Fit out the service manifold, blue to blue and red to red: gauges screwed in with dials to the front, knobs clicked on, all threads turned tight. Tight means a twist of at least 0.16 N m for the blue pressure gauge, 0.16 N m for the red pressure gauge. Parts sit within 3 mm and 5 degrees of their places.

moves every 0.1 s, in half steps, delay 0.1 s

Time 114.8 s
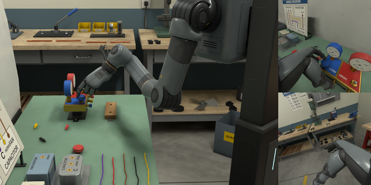C520 R609594695425564518533513593096t517487622i529606623m506607625r482607621e689564591 L444633621464585539558488580052t517501623i528409625m506456573r487460566e519609550

L502494514471498480500
hold
L501500499499500499500
hold
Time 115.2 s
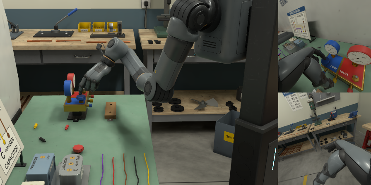C520 R609594695425564518533513593096t517487622i529606623m506607625r482607621e689564591 L444632623474594524556495583049t517498623i528410625m506456575r487459566e516608557

hold
hold
L499506501
L500512503
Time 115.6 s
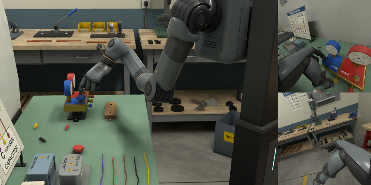C520 R609593695425564518533513593096t517487622i529606624m506607625r482607621e689564591 L445632623474593524556495582048t517498623i528410625m506456575r487459566e516608557

L503518503
L504522504e497500497
L503530506i500502500
L503538506
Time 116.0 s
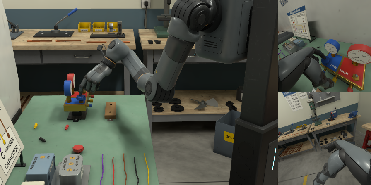C520 R610593695425564518533513593096t517487622i529606623m506607625r482607621e689564591 L445633624472593524556496582050t517498623i528407625m506456575r487459566e516608557

L500542506i500506501
L498544504i499509501
L499544501i499511502
Li499513502
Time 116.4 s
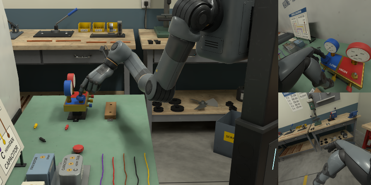C520 R611594694425564518533513593096t517487622i529606623m506607625r482607621e689564591 L446634625468592522556499583052t517497623i528402623m506456575r487459566e515608558

Li499516502
Li498518502
L496538498t500497500i499514502
L493524493t500495500i499512502
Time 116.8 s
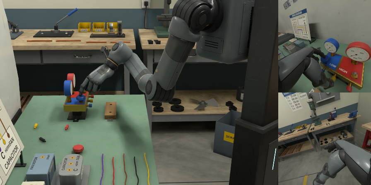C520 R610594694425564518533513593096t517487622i529606623m506607625r482607621e689564591 L446634625467592521556501583052t517497623i528402623m506456575r487459566e515608558

L491508487t500494500
L489496485t500495500i499509501
L489488483t500495500i500507500
L479492471t500496500i500505500
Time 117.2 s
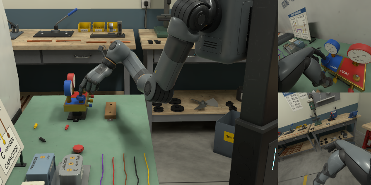C520 R609594695425564518533513593096t517487622i529606623m506607625r482607621e689564591 L444633623471593522557498582042t517492623i527411625m506456575r487459566e515608557

L466498460t500496500i500505500
L466510463i500506500
L476516476
L486520488t500498500i500505500
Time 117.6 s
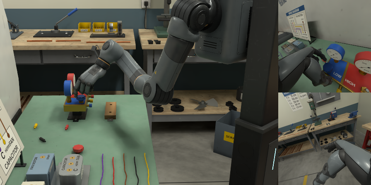C520 R609593695425564518533513593096t517487622i529606623m506607625r482607621e689564591 L438634615474593524556495582034t517487623i527418625m506456575r487459566e514608552

L496518496i500505500e496498490
L501512499t500498500i500505500
L503508500t500497500i500505500
Lt500496500i500505500
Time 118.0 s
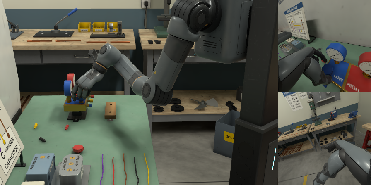C520 R609593695425564518533513593096t517487622i529606623m506607625r482607621e689564591 L437637614474594524556495582030t517486623i526423625m506456575r487459566e514608551

Lt500496500i500505500
Lt500496500i500505500
Lt500501500i500505500
L500498500i500504500
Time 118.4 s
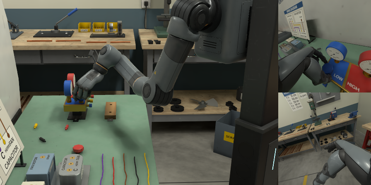C520 R609593695425564518533513593096t517487622i529606623m506607625r482607621e689564591 L437637615474594524556495582024t517482624i526429625m506456575r487459566e514608551

Lt499500500i500501500
L499496501t500493500i500505499m500500499r500500499
L500494500t500487498i499511497m500500497r500500497
L500496500t502483497i499515495
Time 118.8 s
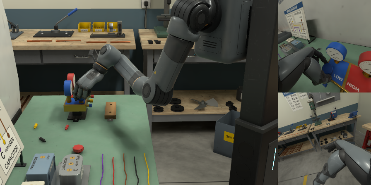C520 R609593695425564518533513593096t517487622i529606623m506607625r482607621e689564591 L437637615474594524556495582022t516482624i525432625m506456574r487459566e514608551

Lm500500497r500500497
Lt502483497i499516495m500500497r500500497
Lm500500497
Lt502487498i499512497
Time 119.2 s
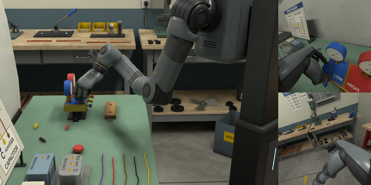C520 R609593695425564518533513593096t517487622i529606623m506607625r482607621e689564591 L437637615474594524556495582020t516481624i525433624m506456570r487459562e514608551

L500500500t501496499i500504499m500500501r500500501
L500502500t500501500i500499500m500500502
L501500499t500501500i500499500
L502492496t500502500i500498500r500500501
L502476482t500502500i500498500
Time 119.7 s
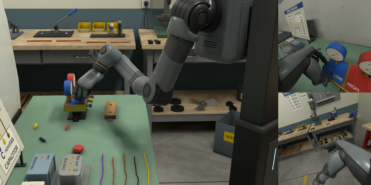C520 R609593695425564518533513593096t517487622i529606624m506607625r482607621e689564591 L437637614474593524556495582023t516482624i526431625m506456571r487459562e514608551

L504466461500498500500t501505500i501493500m500500501r500500501
L509482430t501510500i501487500m500500502r500500502
L511506406497496500500t501512500i501485500m500500503r500500503
L513518396497496500500t500508500i501489500e536504421
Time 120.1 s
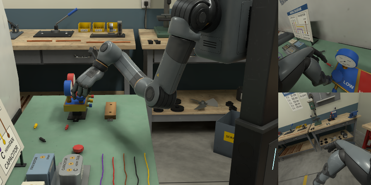C520 R609594695425564518533513593096t517487622i529606623m506607625r482607621e689564591 L439632603474594524555495583034t516489624i526422625m506456572r487459564e516608545

L513520399500496500500t500503500e539498418
L513520399500496500500m500500501r500500501e544492421
L514520397499496499500i500499500e547488427
L514520397499496499500e548484431
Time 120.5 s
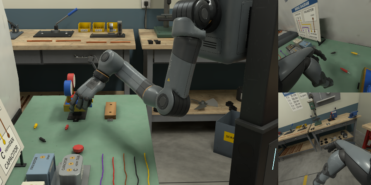C520 R609594695425564518533513593096t517487622i529606623m506607625r482607621e689564591 L442637578473594522552495585043t516494624i527414625m506456575r487460566e528607523

L511520397499494499500e551480434
L511520397e549476438
L513520399500496500500e551472443
L514524406497496500500e549472450
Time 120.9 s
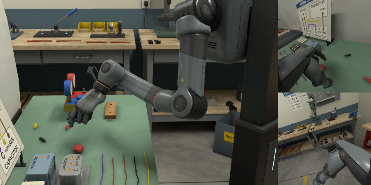C520 R609594695425564518533513593096t517487622i529606623m506607625r482607621e689564591 L445642555474594521550494587044t516494624i527413625m506456575r487460566e540602510

L511528417497496500500e540474461
L507538445e528484477
L503542470500498500500e516492491
R499500501 L502528490
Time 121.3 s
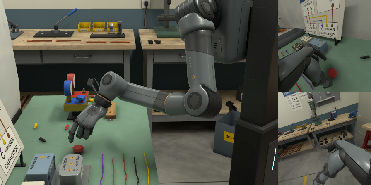C520 R609593695425564518533513593096t517487622i529606623m506607625r482607621e689564591 L447648543473594520548495588044t516494624i527413625m506456575r487460566e545599504

hold
hold
hold
L497510503t500497500i499505500
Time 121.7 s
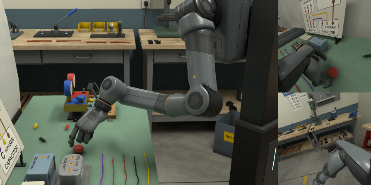C520 R609593695425564518533513593096t517487622i529606623m506607625r482607621e689564591 L447651542473594520548495588044t516494624i527413625m506456575r487460566e546598504

L494522505
L493528507i499505500
L493528507t500497500i499505500
L493526507i499505500
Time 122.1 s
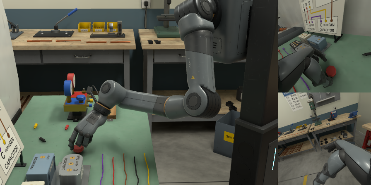C520 R609593695425564518533513593096t517487622i529606623m506607625r482607621e689564591 L445656543473594520548495588038t516492624i527418625m506456575r487460566e545599506

L494524505i499505500
L496518504t500497500i499505500
L496510504t500497500i499505500
L499504501t500497500i499505500
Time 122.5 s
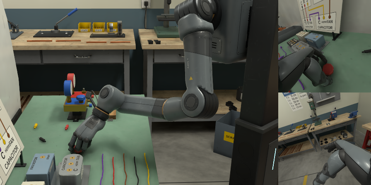C520 R609593695425564518533513593096t517487622i529606623m506607625r482607621e689564591 L444660544473594520548495588032t517489624i526425625m506456575r487460566e544601508

L500502500t500496500i499505500
Lt500496500i499505500
Lt500495500i499505500
Lt500495500i499505500
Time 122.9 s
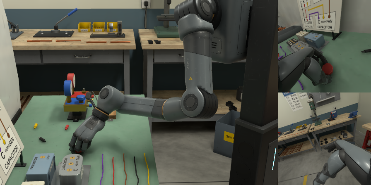C520 R609593695425564518533513593096t517487622i529606623m506607625r482607621e689564591 L444661545473594520548495588024t517484624i525431625m506456575r487460566e543601508

Lt500495500i499505500
Lt501497500i500504499
Lt501491498i499509497m500500498r500500498
Lt502485497i499514495m500500497r500500497
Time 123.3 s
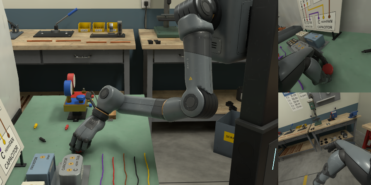C520 R609593695425564518533513593096t517487622i529606623m506607625r482607621e689564591 L444660545473594520548495588022t516483624i525433625m506456575r487460566e544601508

Lt502484497i499514495
Lt502483497i499515495m500500497r500500497
Lm500500497r500500497
Lm500500497
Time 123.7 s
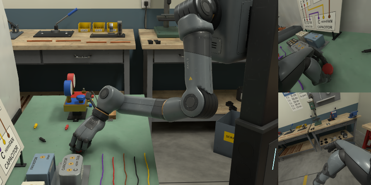C520 R609593695425564518533513593096t517487622i529606623m506607625r482607621e689564591 L444661545473594520548495588020t515482623i525435624m506456571r487459563e544601508

L500492500m500500497r500500497
L500482500
L499462501t504483497m500500497r500499497e496494490
L500444508e493496490
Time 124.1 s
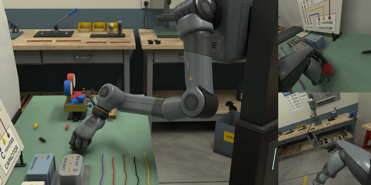C520 R609593695425564518533513593096t517487622i529606623m506607625r482607621e689564591 L444658545473594520548495588020t515482623i525435624m506456568r487459560e544601508

L499434531m500500497r500499498e484506506
L496434558500498500500e471516527
L492448583500496500500e458524546
L492464597m500499498r500499499e452528560
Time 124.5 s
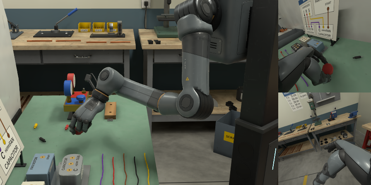C520 R609593695425564518533513593096t517487622i529606623m506607625r482607621e689564591 L443644553473594520547495588020t516482623i525435624m506456565r487458557e540602509

L492472600500498500500e449528569
L492474600500496500500e449524571
L492472600e450516576
L493472602500498500500e451512580
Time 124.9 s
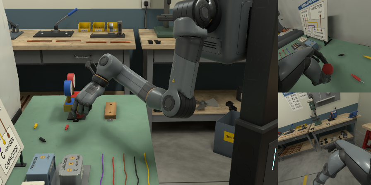C520 R609593695425564518533513593096t517487622i529606623m506607625r482607621e689564591 L441636578472594519545496589021t516482623i525435624m506455563r486457557e527608527

L494474600501498499500e456506582
L493472602501496499500e455502584
L492472600
L492472600500498500500
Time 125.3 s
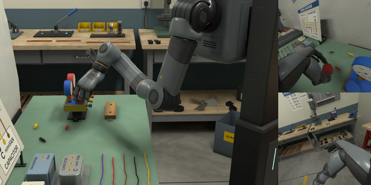C520 R609594695425564518533513593096t517487622i529606623m506607625r482607621e689564591 L440631597472594518543495590021t516482623i525435624m506455563r486457557e519609541

L493472599500498500500
L493472602501498501500
L493472599501496501500
L493472599
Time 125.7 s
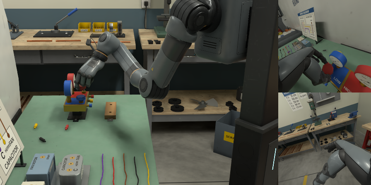C520 R609593695425564518533513593096t517487622i529606623m506607625r482607621e689564591 L438625619471594517541496591021t516482623i525435624m506455563r486457557e511606561

L494476600501498499500
L493486596501498499500e477454578
L496516572500498500500
L497542544
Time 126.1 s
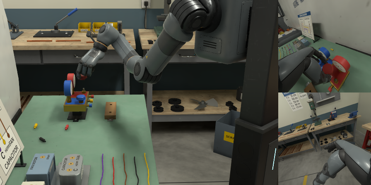C520 R609594695425564518533513593096t517487622i529606623m506607625r482607621e689564591 L436622642470594516538496592021t516482623i525435624m506455563r486457557e505595582

L499550517
L500540503
L500524497t505483497
hold
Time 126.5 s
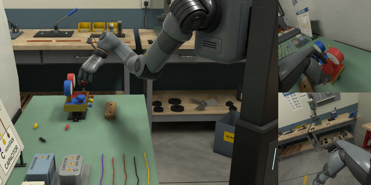C520 R609593695425564518533513593096t517487622i529606623m506607625r482607621e689564591 L436630644470594516539496592021t516482623i525435624m506455563r486457557e506595584

hold
hold
L500502500
L500506500501498499500
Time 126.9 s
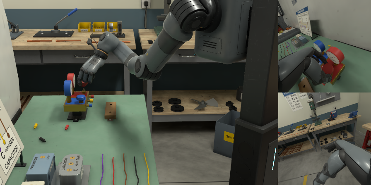C520 R609593695425564518533513593096t517487622i529606623m506607625r482607621e689564591 L436631644470594516539496592021t517482623i525435624m506455563r486457557e507595584

L501510501
L501510501
L500510500
L500510500
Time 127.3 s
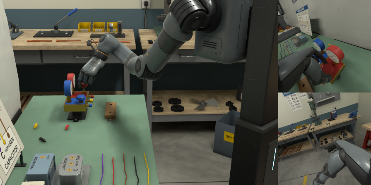C520 R609593695425564518533513593096t517487622i529606623m506607625r482607621e689564591 L436633644470594517538495592021t517482623i525435624m506455563r486457557e507595584

L501512499
L501512499t502483497
L500512500
L500510500
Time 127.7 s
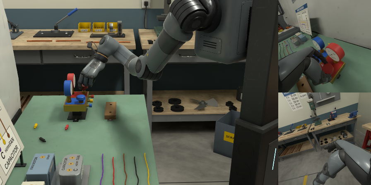C520 R609593695425564518533513593096t517487622i529606623m506607625r482607621e689564591 L436635644471594517538495592021t517482623i525435624m506455563r486457557e507595584

L500510500501500501500
hold
hold
hold
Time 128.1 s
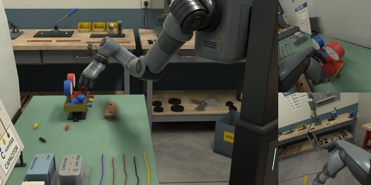C520 R609593695425564518533513593096t517487622i529606623m506607625r482607621e689564591 L436637644470594517538495592021t517482623i525435624m506455563r486457557e508596584

Lt502485497i499513496
L500498500t501493499i500506499
L499496499t500501500i500499500
L500494500t500501500
L500488500t500502500i500499500
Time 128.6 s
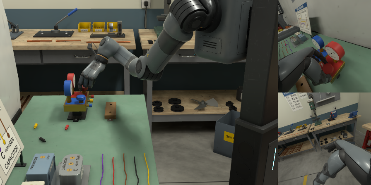C520 R609594695425564518533513593096t517487622i529606623m506607625r482607621e689564591 L436636644470594517538495592024t516484623i525433625m506455563r486457557e508596584

L501480504t500502500i500498500
L504478510t500504500i500496500
L509478519t500508500i501487500m500501505r500502504
L515484525t501512500i502482500m500502507r500502506
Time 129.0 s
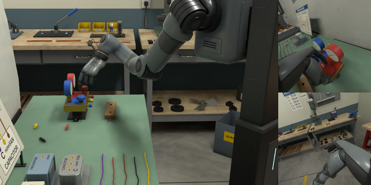C520 R609593695425564518533513593096t517487622i529606623m506607625r482607621e689564591 L437632646470594517538495592030t516488623i526428625m506455564r487458557e508594585

L517490530t501512500i502482500m500501508r500502507
L517498530t500507500i501489500m500500506r500500506
L516502526t500502500m500499505r500500504
L510504520r500500503
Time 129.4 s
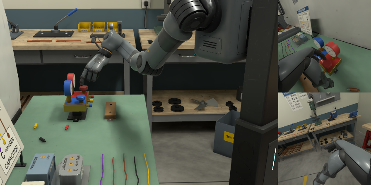C520 R609594695425564518533513593096t517487622i529606623m506607625r482607621e689564591 L441631652470594517538495592049t517498623i527411625m506456573r487459565e509592590

L508504514500502503500m500500502
hold
hold
L500500500
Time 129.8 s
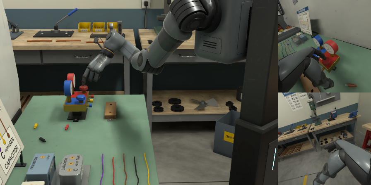C520 R609593695425564518533513593096t517487622i529606623m506607625r482607621e689564591 L442631654469593517539496592048t517498623i527410625m506456575r487460567e509591591

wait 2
L500504500
L500510500
L500518503
L501522504
